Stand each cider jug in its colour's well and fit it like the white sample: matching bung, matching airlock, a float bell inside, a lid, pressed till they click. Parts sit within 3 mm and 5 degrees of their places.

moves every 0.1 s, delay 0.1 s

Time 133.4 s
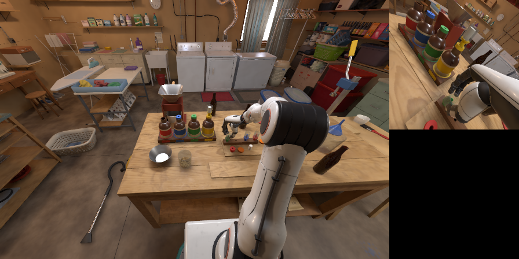C541 R559661417500600500455500589028t522540676i533588677m509590678r486557592l470555583e551545304

R500497499i498489497r500500496
R500487498t502527492i498488496m499485494r500500496l501501496
R500474498t501526492r500500496
R498460499500499500500t501528491i498487496m500484494r500501496l501501497
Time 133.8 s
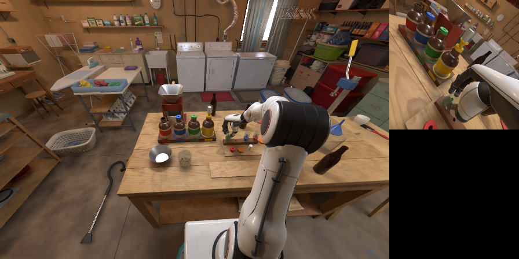C541 R559656417500600500455500589026t522541676i533588677m508591678r486557587l470557578e551544301

R496452499500498500500t501530490i498486495m500483493r500501496l500501497
R492449499t502534488i498484495m500481492r500501496l500501497
R487450499499498500500t502538486i497483494m499479491r500501496l500501497
R480454500l500501497
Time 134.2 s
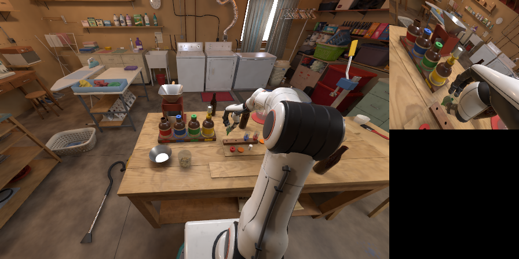C541 R556635417500600500453500588026t522542676i534587677m509590678r486558582l470558574e548540295

R474460500r499502498
R466466500500498501500l500501499
R458471501
R454476504499498500500r500502499
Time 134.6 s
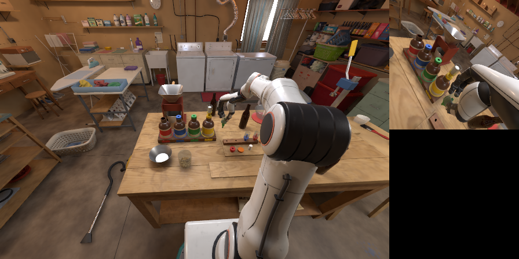C541 R542620418500600500451500587026t522542676i533587677m508590678r486560580l469560572e543538291

R453478507t502533488i498485495m500481492
R454480512500498501500t502537486i498483494m500479491
R454480515m499479491
R457480519500498501500t502534488i497485495m499480492
